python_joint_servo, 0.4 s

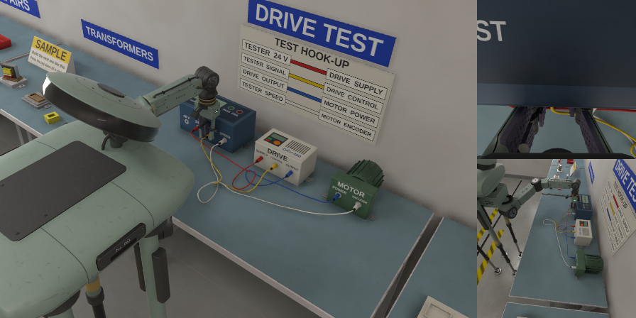R joints -63 103 83 77 -100 -97 -15, 778 231 63, 4 0 -100, -1 -100 0, 24. Torso joints 580. Base. Camera -371 -671 1053, 67 44 -60, 58 -81 5
arm.servo_j([-1.094, 1.798, 1.454, 1.345, -1.754, -1.691, -0.270])
arm.gripper.move(0.024)
torso.move(0.580)
base.move(0.000, 0.000, 0.000)

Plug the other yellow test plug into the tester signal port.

arm.servo_j([-1.149, 1.848, 1.421, 1.393, -1.814, -1.719, -0.281])
arm.gripper.move(0.060)
